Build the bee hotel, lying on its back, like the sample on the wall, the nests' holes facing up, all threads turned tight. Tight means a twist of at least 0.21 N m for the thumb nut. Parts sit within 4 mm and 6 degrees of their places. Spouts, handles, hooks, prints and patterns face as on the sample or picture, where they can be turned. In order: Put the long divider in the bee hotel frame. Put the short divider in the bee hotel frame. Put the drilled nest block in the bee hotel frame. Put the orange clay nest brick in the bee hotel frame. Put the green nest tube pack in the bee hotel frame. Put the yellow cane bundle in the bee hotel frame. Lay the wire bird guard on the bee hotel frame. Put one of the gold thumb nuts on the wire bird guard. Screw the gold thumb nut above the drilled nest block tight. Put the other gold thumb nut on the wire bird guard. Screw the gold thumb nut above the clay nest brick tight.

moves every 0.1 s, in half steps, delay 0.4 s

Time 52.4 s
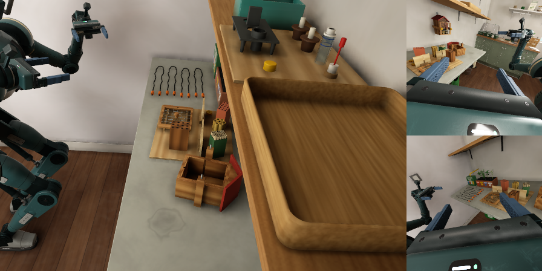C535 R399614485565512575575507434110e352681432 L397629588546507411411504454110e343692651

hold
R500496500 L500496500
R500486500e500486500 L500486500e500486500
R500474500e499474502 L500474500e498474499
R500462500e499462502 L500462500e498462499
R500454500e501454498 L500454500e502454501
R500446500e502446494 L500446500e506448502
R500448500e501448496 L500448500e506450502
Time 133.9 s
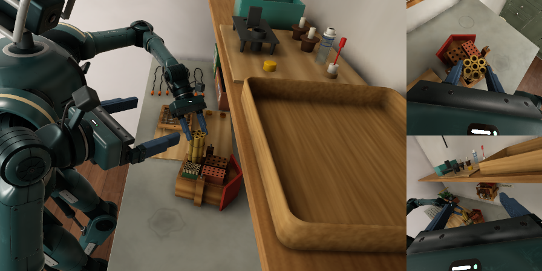C535 R488575369572512569569507428110e435642321 L512653458538571440416500446051e454607556

L500510497
L502510497
L503510500
L500510500
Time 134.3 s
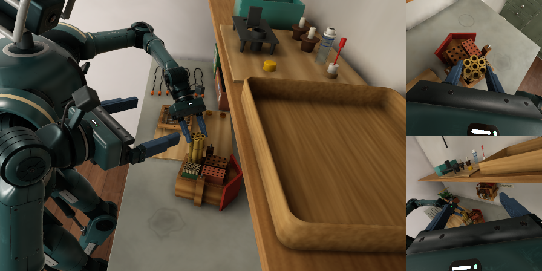C535 R488575369572512569569507428110e435642321 L512656458538571440416500446051e454608556

L500508500
L500506500
hold
hold
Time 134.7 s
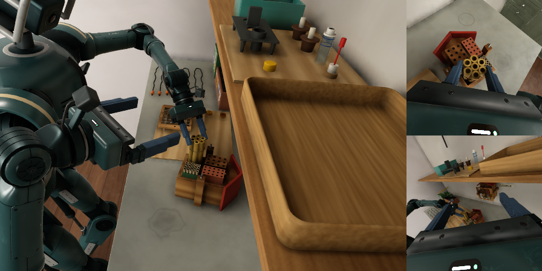C535 R488575369572512569569507428110e435642321 L513658458538571440416500446051e454609555

hold
L500512500
L500524500
L500536500
L499540502
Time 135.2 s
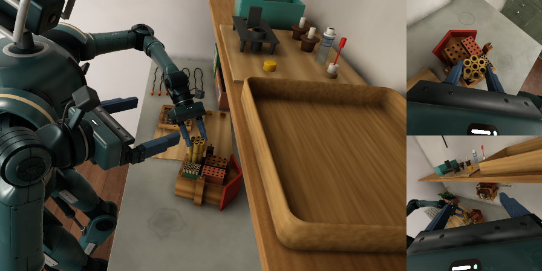C535 R488575369572512569569507428110e435642321 L513659458538571440416500446051e454610555

L499544502
L499544502e503512495
L500540500e503510495
L500534500e501516496
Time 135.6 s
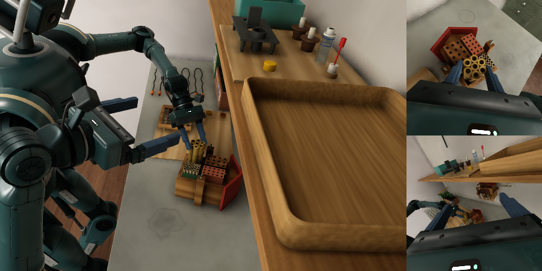C535 R488575369572512569569507428110e435642321 L513663458538571440416500446051e454612555

L500526500
L500518500
L500508500
hold
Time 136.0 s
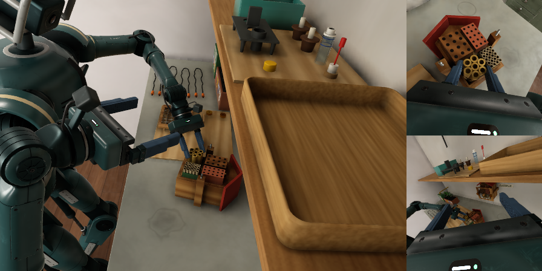C535 R488575369572512569569507428110e435642321 L512673458538570440416500446051e455617554

hold
L500504500502500501510
L500504500502500501505
hold
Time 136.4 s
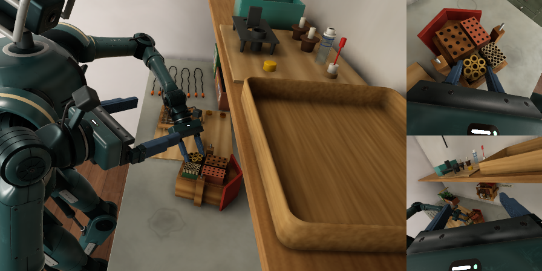C535 R487575369572512569569507428110e435642321 L512676458538570440416500446051e455618553

hold
L500498500
hold
hold
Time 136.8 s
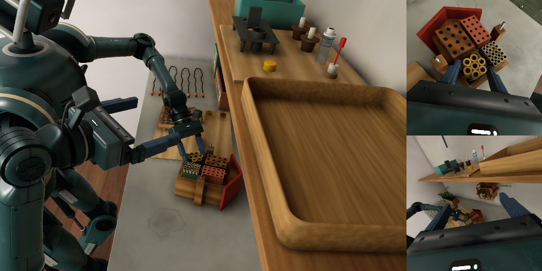C535 R488575369572512569569507428110e435642321 L512677458538571440416499446056e455618553

hold
L500482500
L499464502
L498446506
L496440517
L490460549500498500500
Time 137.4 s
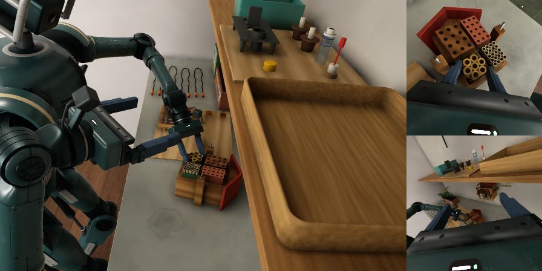C535 R488575369572512569569507428110e435642321 L512677458538571441416499446056e455618553

L483486583500494500487
L477508606500494500500e423488558
L475520609500494500500
L478522609500494500500
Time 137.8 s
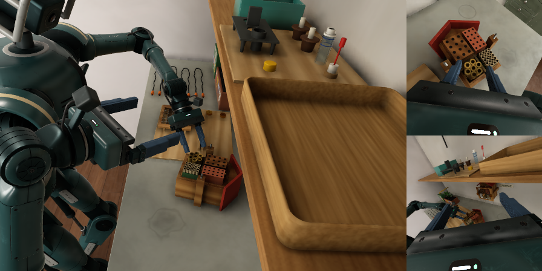C535 R488575369572512569569507428110e435642321 L512665461538571441416500446056e453613556

L476524608500494500500
L476524610500494500500
L476524610500494500500
L476522610500494500500
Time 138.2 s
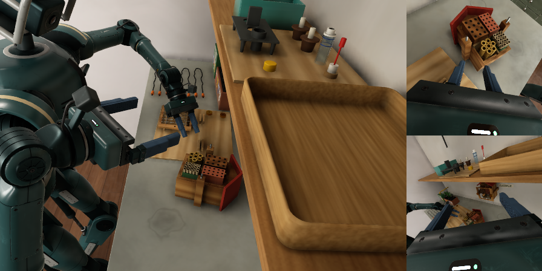C535 R488575369572512569569507428110e435642321 L506668486541571443419500441043e433611570

L476524610500494500500
L476524610501494498500
L478522609503494500500
L477522606502496501500
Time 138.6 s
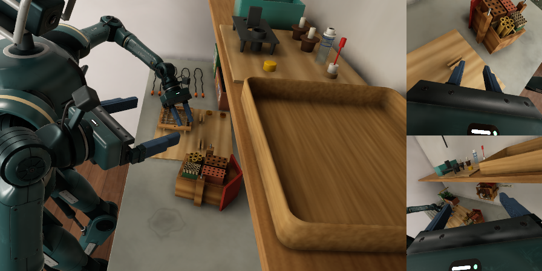C535 R487575369572512569569507428110e435642321 L502672506544570444421500438043e419612575

L479520600500496500500
L481518582500496500500
L488512560500496500500
L492508539
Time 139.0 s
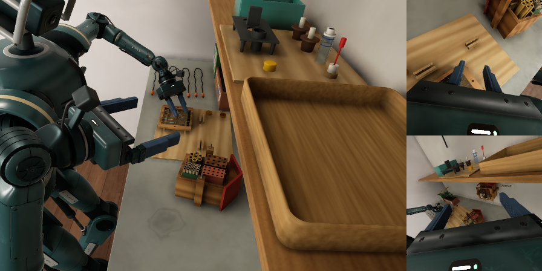C535 R487575369572512569569507428110e435642321 L496677532547571447425500434043e403610577

L494506525
L497504515
L499502509
hold
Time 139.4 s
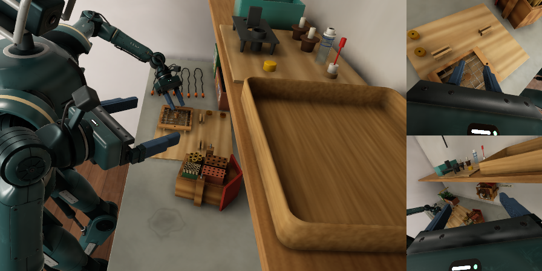C535 R487575369572512569569507428110e435642321 L494680546548570448426500432043e399609577

hold
hold
hold
hold
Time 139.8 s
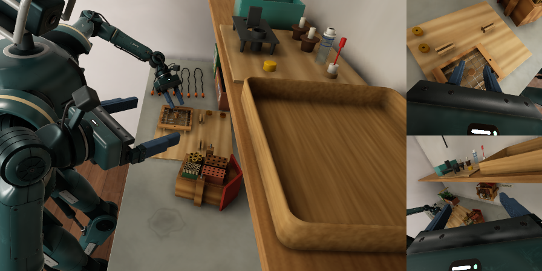C535 R488575369572512569569507428110e435642321 L493681549548570448426500432043e399609577

L501512498
L501526498500498503500
L500540497
L501546496e524506500
L501540498
L502530501
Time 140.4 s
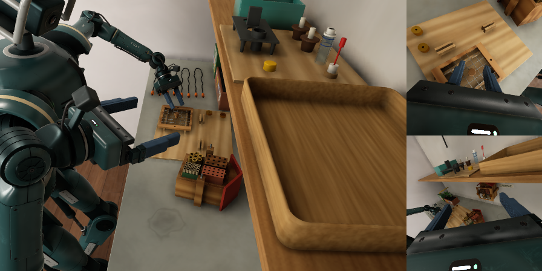C535 R487575369572512569569507427110e435642321 L493683548548571448427500432043e400610577

L500518500
L500506500
hold
L500500500502500501460
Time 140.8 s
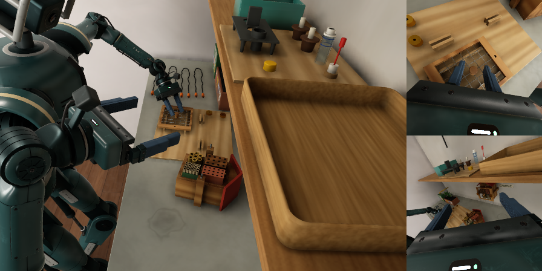C535 R488575369572512569569507428110e435642321 L493691548548571448427499432043e404611577

L500498500502500501460
L500498500500500500464
hold
hold
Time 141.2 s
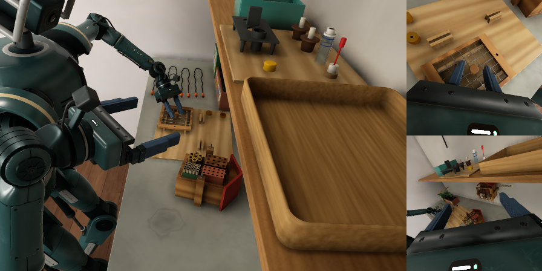C535 R488575369572512569569507428110e435642321 L493692548548571449427499432041e404612577

hold
hold
hold
L500484500
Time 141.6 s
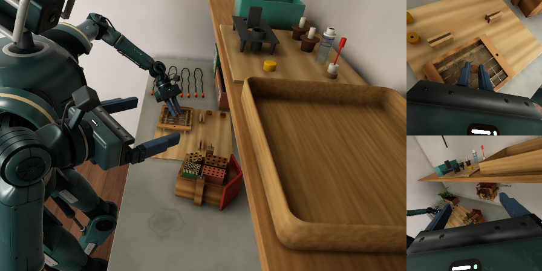C535 R488575369572512569569507428110e435642321 L493692548548571449427499432019e404611577

L502466494
L508446471500502500500
L515436444500504500500
L522436423500504500500
L526444411498504499500
L528450405498506499500
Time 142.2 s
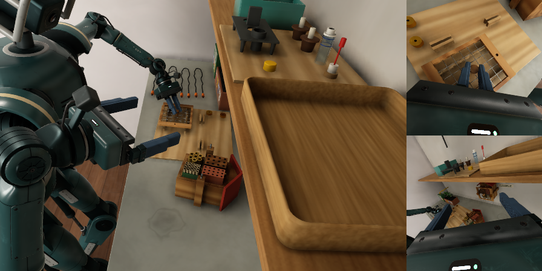C535 R487575370572512569569507428110e435642321 L494686546547572449427499432019e402610577

L529452403498506499500
L528454400498506499500e552498495
L528458400
L528462400500504500500
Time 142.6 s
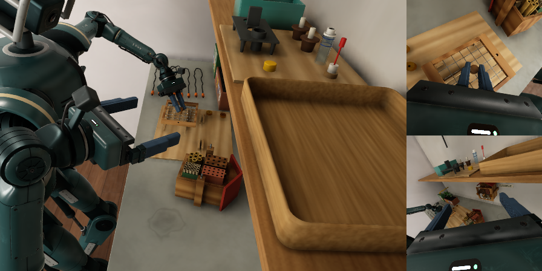C535 R488575370572512569569507427110e435642321 L499673528546571447424500435019e406610577

L527464399500506500500
L530466399498506499500
L531472397498504499500e582492470
L530478394500504500500e588486462
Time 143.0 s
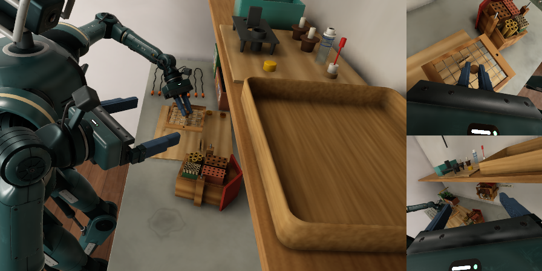C535 R488575369572512569569507427110e435642321 L504665509544571445422500437019e414609576

L530482394500506500500
L529490396498506499500
L529494396498506499500
L528496397
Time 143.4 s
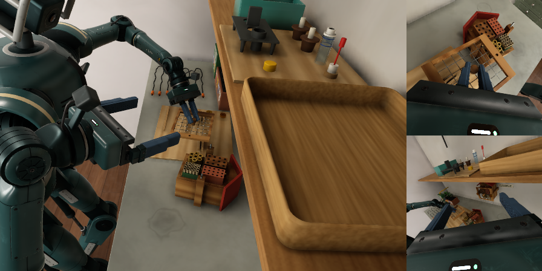C535 R488575370572512569568507427110e435642321 L510659487542571443420500440019e431609571

L528498405500504500500e569498433
L521502424e553498442
L515506447500504497500e535502456
L509512470
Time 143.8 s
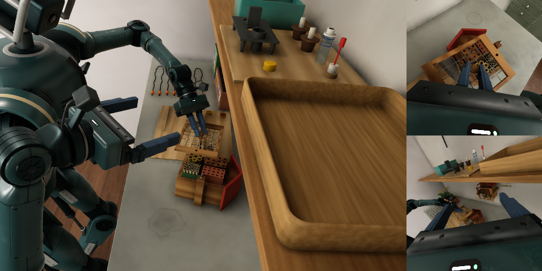C535 R488575370572512569568507427110e435642321 L518657462540571441417500444019e454608556

L505512486
L502512494
L501508498
L500504500
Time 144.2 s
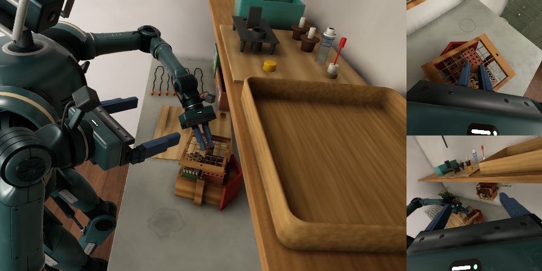C535 R487575369572512569569507428110e435642322 L521658449539570440416501446019e462608546

hold
L499500502
hold
hold
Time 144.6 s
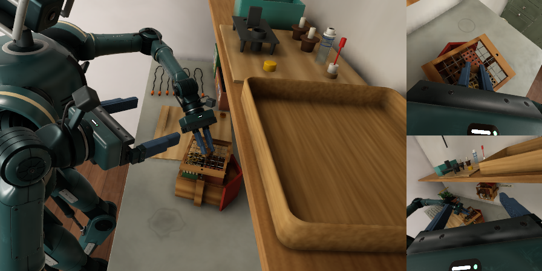C535 R488575369572512569569507428110e435642322 L522660449539570440416501446019e463609545

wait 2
L500502500500500503500
L500506500
L503508500502498501500
L503510500502498501500
L501510498
L500510500502500501500
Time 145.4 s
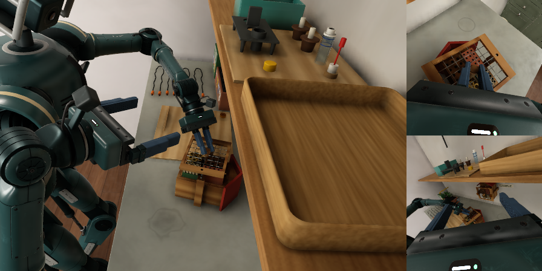C535 R488575369572512569569507428110e435642322 L521661449538571441416500446019e463609545

L500510500
L500510500
L500510500
L500510500
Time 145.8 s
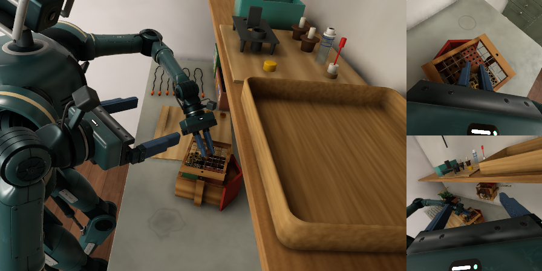C535 R488575369572512569569507427110e435642322 L522663449538572441416500445019e463610545

L500512500
L500512500
L499510502
L499506502
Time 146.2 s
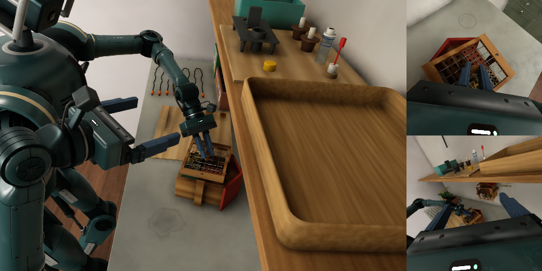C535 R488575369572512569569507428110e435642322 L522665449538572442416500445019e463611544

L500504500
hold
hold
L500500500
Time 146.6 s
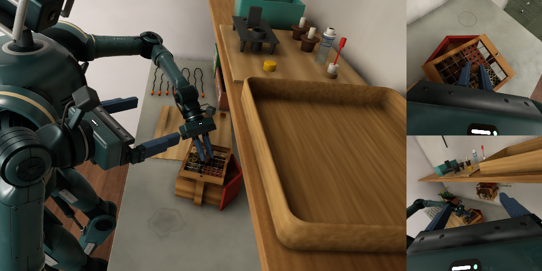C535 R488575369572512569569507428110e435642322 L522667449538572442416500445019e463612544

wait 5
L500500500500500500518
hold
hold
L502500501
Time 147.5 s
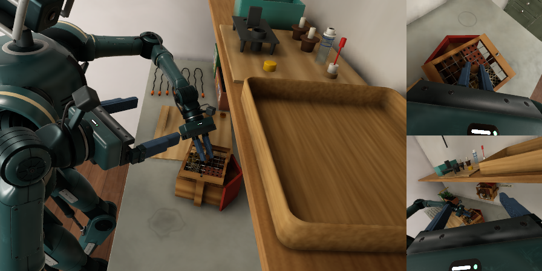C535 R488575369572512569569507428110e435642322 L522667449538572442416500445019e463613544

hold
hold
hold
L500484500
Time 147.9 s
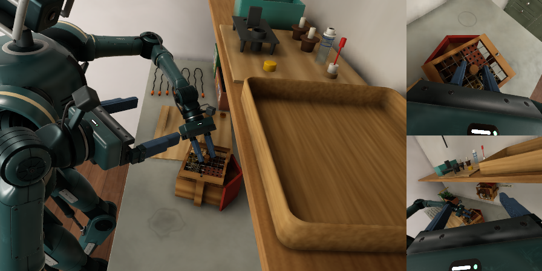C535 R488575369572512569569507428110e435642322 L522667449538572442416500445037e463613544

L500466500
L500448503
L501442508500498500500
L509458533500488500500
L515484562500478500500
